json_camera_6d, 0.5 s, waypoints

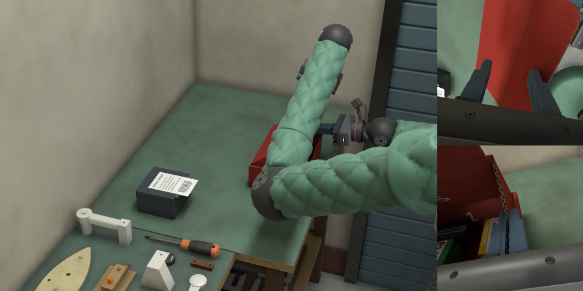R 280 -53 1909, -93 -8 37, 35 -51 79, 2. L 246 -113 1764, -26 75 60, 91 40 -10, 48. Camera 1902, 0 -84 -55
{"right": {"position": [0.280, -0.053, 1.909], "rotation": [-0.125, -0.858, -0.498, 0.352, -0.507, 0.787], "gripper": 0.002}, "left": {"position": [0.246, -0.113, 1.764], "rotation": [0.320, -0.523, 0.790, 0.910, 0.401, -0.103], "gripper": 0.048}}

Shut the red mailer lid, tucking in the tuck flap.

{"right": {"position": [0.280, -0.053, 1.908], "rotation": [-0.131, -0.861, -0.492, 0.350, -0.505, 0.789], "gripper": 0.000}, "left": {"position": [0.258, -0.072, 1.789], "rotation": [0.327, -0.522, 0.788, 0.910, 0.399, -0.114], "gripper": 0.051}}
